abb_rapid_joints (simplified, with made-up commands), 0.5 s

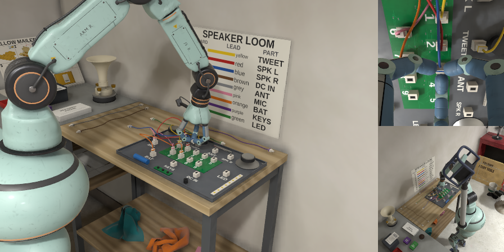R joints 21 40 102 19 38 -7, 462 -143 54, 0 18 -98, 87 -49 -9, 9, tips 0 -14 133, 10 7 133, -9 6 132. Torso joints 306. Base. Camera -412 -900 603, 69 61 -39, 67 -74 2
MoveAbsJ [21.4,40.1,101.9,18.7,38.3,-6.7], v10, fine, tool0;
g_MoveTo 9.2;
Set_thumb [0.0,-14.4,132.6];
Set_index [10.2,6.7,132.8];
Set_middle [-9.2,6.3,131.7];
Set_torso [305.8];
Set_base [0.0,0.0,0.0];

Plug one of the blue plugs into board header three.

MoveAbsJ [21.5,44.0,101.3,21.2,34.9,-9.7], v80, fine, tool0;
g_MoveTo 0.0;
Set_thumb [0.0,-12.7,131.0];
Set_index [4.4,2.2,128.6];
Set_middle [-7.9,5.5,130.0];
Set_base [0.0,0.1,0.0];
